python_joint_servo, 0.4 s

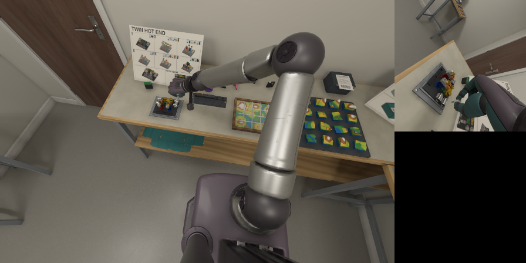R joints 2 54 41 96 14 4 -94, 548 340 126, 39 6 -92, 1 100 7, 0, tips 15 38 125, 16 56 126, 7 45 63, -10 42 56, -22 41 51. Torso joints 775. Base. Camera 6 164 791, 46 6 -88, 14 -99 0
arm.servo_j([0.036, 0.934, 0.713, 1.671, 0.240, 0.075, -1.649])
arm.gripper.move(0.000)
arm.move_thumb(0.015, 0.038, 0.125)
arm.move_index(0.016, 0.056, 0.126)
arm.move_middle(0.007, 0.045, 0.063)
arm.move_ring(-0.010, 0.042, 0.056)
arm.move_little(-0.022, 0.041, 0.051)
torso.move(0.775)
base.move(0.000, 0.000, 0.000)

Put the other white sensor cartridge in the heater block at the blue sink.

arm.servo_j([-0.142, 0.961, 0.663, 1.694, 0.257, -0.092, -1.586])
arm.move_thumb(0.017, 0.050, 0.121)
arm.move_index(0.018, 0.044, 0.122)
arm.move_ring(-0.010, 0.043, 0.056)
arm.move_little(-0.021, 0.041, 0.051)
